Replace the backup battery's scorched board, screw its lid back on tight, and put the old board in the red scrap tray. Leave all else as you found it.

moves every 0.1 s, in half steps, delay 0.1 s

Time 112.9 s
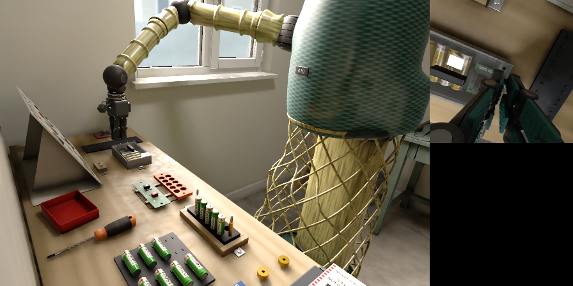C522 R413598505500600500429500570007e462475594

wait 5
R501498498
hold
hold
hold
R497498480
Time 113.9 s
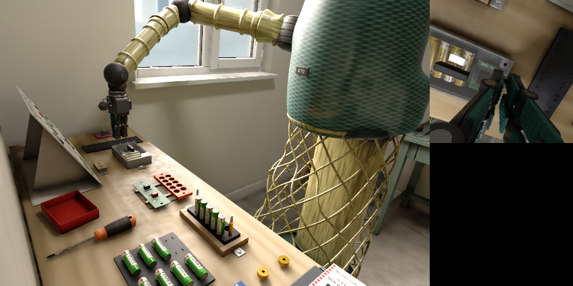C522 R413596505500600500429500570007e463474595

R493498458e487508466
R489500426502502501500e478510439
R485502404
R484504398500502500500
R484510410
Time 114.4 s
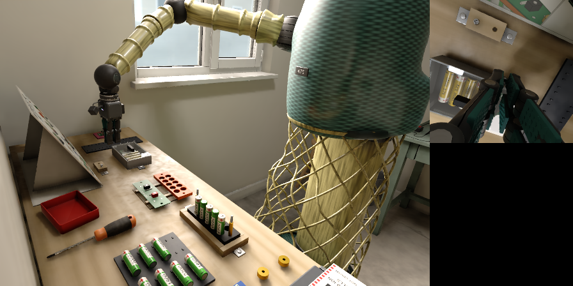C522 R411596488500600501430500571007e459476581

R489516440
R495518470
R498510490
hold
hold
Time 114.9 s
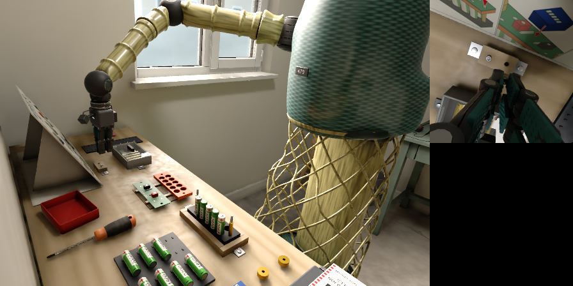C522 R409600476500600500430500572007e456479567

R496508495e498514499
R490516493
R489528492
R489530492
R496526495
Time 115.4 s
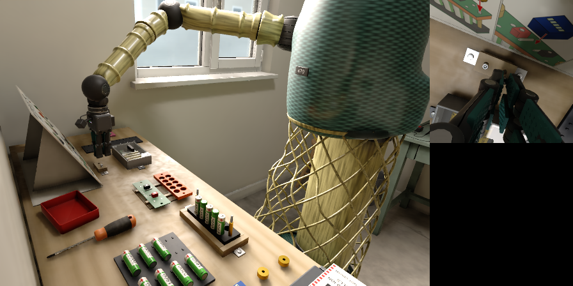C522 R406604475500600500430500571007e455482565

R499516497
hold
hold
hold
R502502501
R502504501
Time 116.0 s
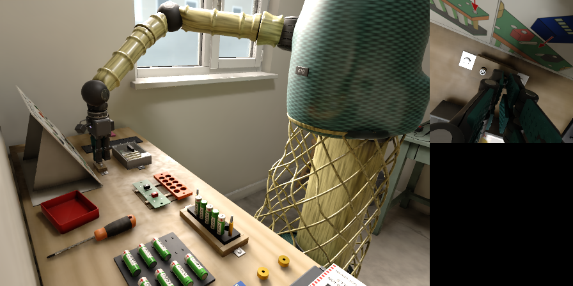C522 R406608474500600500430500572007e454484563

R500504500
R501504498
R501504498
R501504498
hold
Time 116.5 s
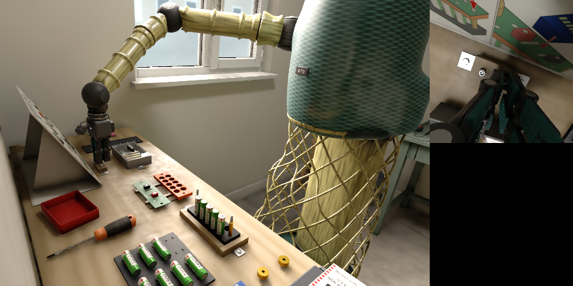C522 R406609474500600500430500572007e454485563

R502504501
R502504501
R500504500
hold
R501502498
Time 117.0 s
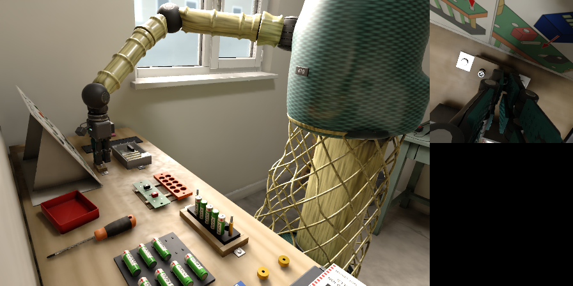C522 R406610474500600500430500572007e454486562

R501504498
hold
R500500500
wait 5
R503500499500500500512
hold
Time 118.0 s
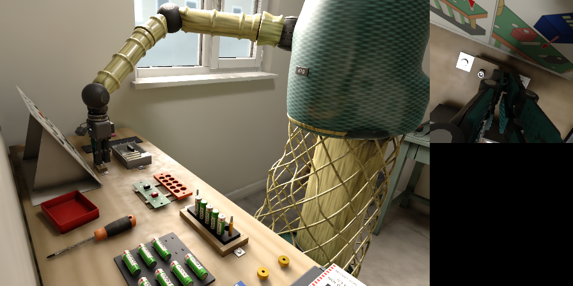C522 R406610474500600500430500572007e454486562

hold
hold
R500498500
R500490500
R501476498500502500500
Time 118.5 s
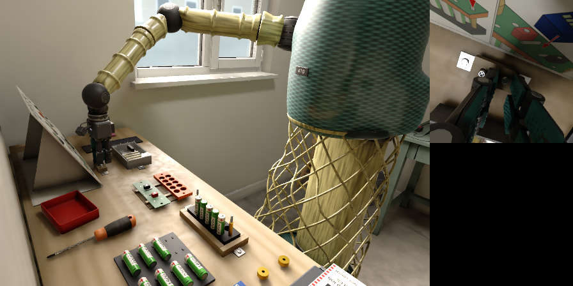C522 R406610474500600500430500572020e454485563

R503456499500504500500
R507442504500514500503
R516446513499536502500e509458530
R529460522500560500507e510462532
R536480530498578499500e510466532
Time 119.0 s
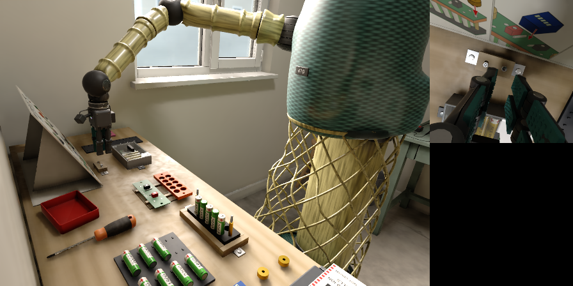C522 R408599476499600500441500581023e456477567

R539496534498588499504e510468528
R541500533498592499500e510472528
R543500534498592499500e510476528
R544500532499594497504e512450504
R546500533499598497500e516404457
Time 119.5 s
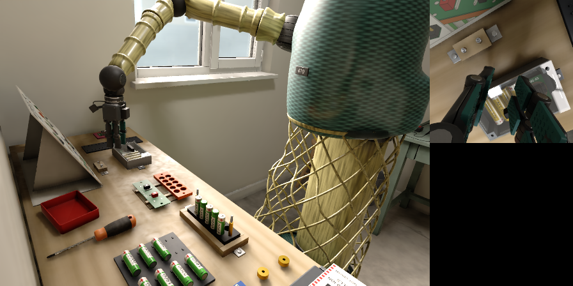C522 R418596485499600499519501598031e459469575

R540498531500588500500e519394435
R529496522500564500500e515432458
R518496514501538498500
R504500509501516498500
R499502502
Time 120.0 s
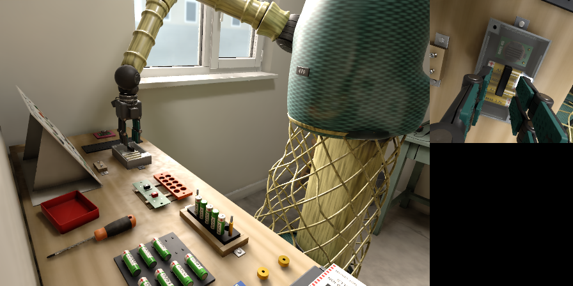C522 R427596493499600500577501564035e463449566

hold
hold
hold
R500506500
R500514500500500500493
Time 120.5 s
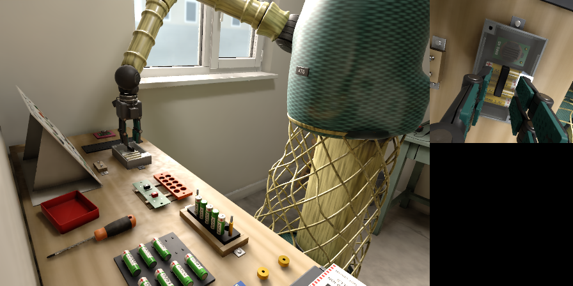C522 R427596493500600500578500563035e462449566

R501522498
R501528498500500500493
R500524500
R500516500
R500508500
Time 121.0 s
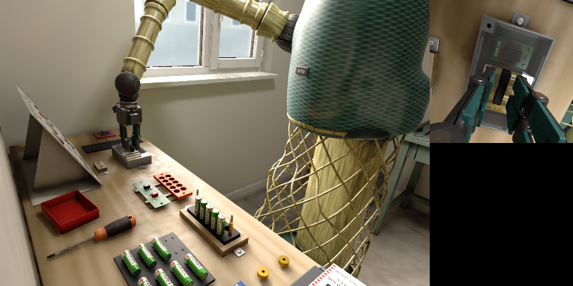C522 R427602493500600500578500563026e461453564

hold
hold
R501500498500500500474
hold
hold
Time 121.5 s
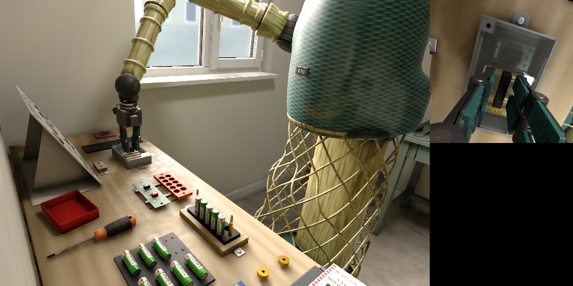C522 R427603493500600500578500563021e461453563

hold
hold
hold
R500496500
R500492500
R502484501
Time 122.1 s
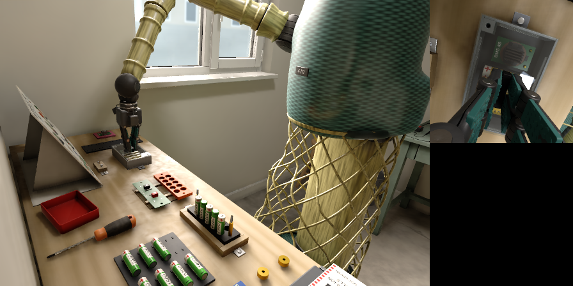C522 R427603493500600500578500562011e461453563

R502476501
R501476498
R501480498
hold
R502496501
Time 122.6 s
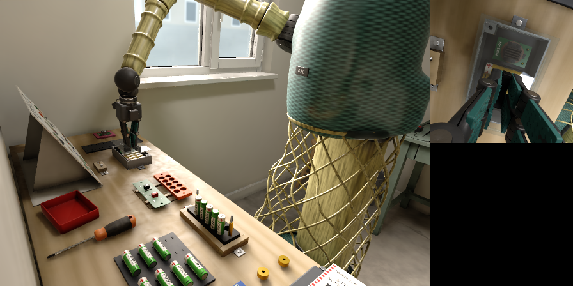C522 R427598493500600500578501563011e462450565

hold
hold
R512498507e502500510
R525498518
R541496533
R558496544
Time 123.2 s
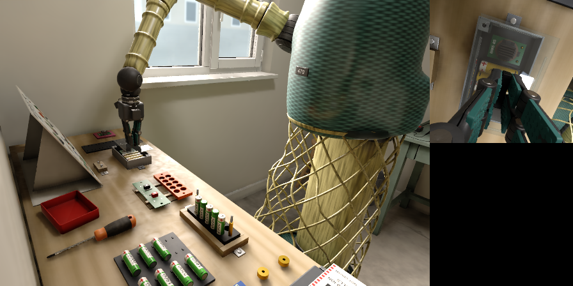C522 R430598495500600500578500562011e463449567

R567498549500498500500e516472529
R565504548e515478528
R552522539e505494512
R534540525e494512494
R517548511
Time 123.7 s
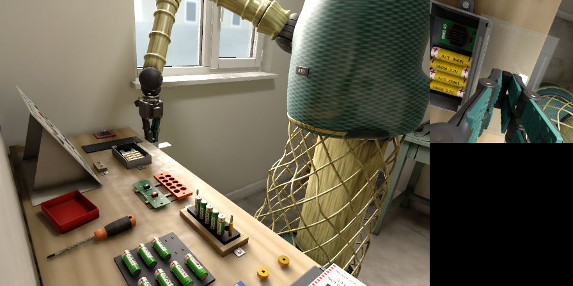C522 R445599508499600499578501563011e466442573

R505544503
R503530499
R500518500
hold
hold
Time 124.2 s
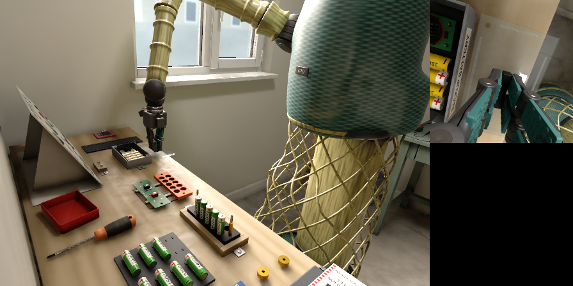C522 R447609509500600500578500563011e463448568

R501498498
hold
hold
R500504500
R500510500
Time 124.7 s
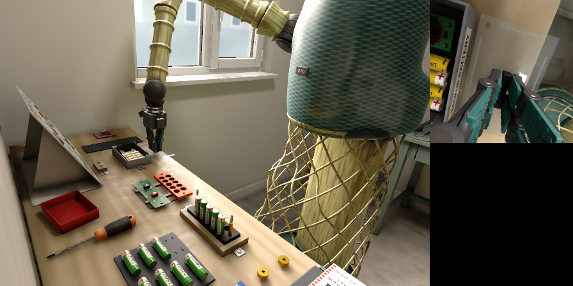C522 R447610509500600500578500563011e463448568

R500512500
R500510500
R500498500
hold
R501500498
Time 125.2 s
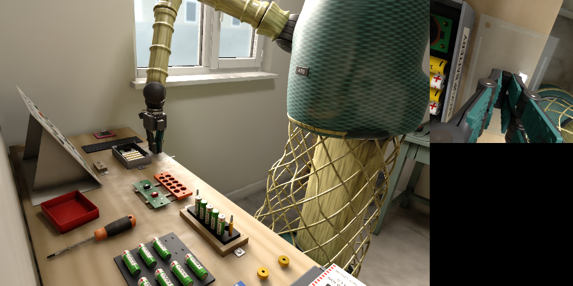C522 R447611509500600500578501563011e463449567

hold
hold
hold
R500498500500500500519
hold
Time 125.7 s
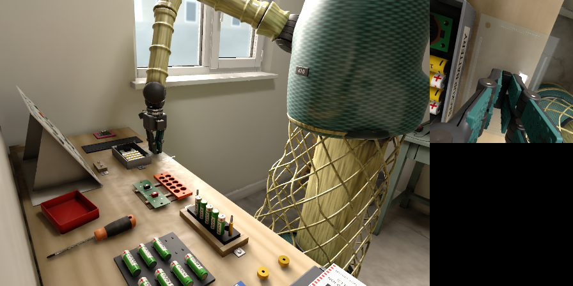C522 R447612509500600500578500563011e463449567

hold
hold
hold
R500496500
R502486501
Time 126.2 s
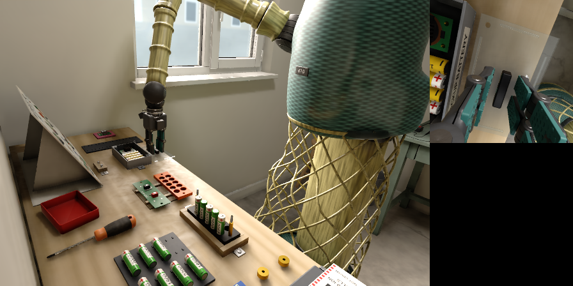C522 R447611509500600500578500563030e463449567

R500466500
R498446499500502500503
R493440496500516500500e520464526
R481448492500536500503e516472517
R464466490500558500500
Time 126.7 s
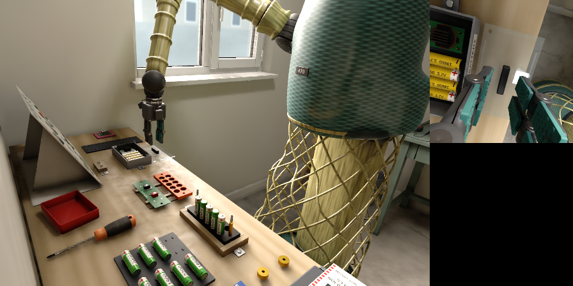C522 R446600509499600500583501556035e466442571

R452486488501576498504
R447496485501586498500
R447500485500590500503e494500460
R447498485499590502500e495502463
R447498485497590501503e495502459
